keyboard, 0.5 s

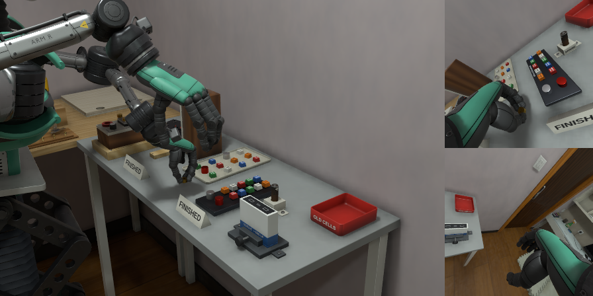R -67 302 766, 1 100 -1, 98 -1 -19, 60, tips 15 9 124, 21 84 125, 4 84 125, -12 85 122, -27 87 109. L -120 584 1204, 0 100 1, -72 0 -69, 8, tips 15 -34 124, 24 -57 125, 6 -57 125, -10 -41 57, -21 -40 52. Base. Camera 645, -1 39 92, 100 3 0

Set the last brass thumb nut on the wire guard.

L> a5 r50 w11 q10 x8 thumb 0 -1 0 ring -1 -1 0 little -1 -2 -2
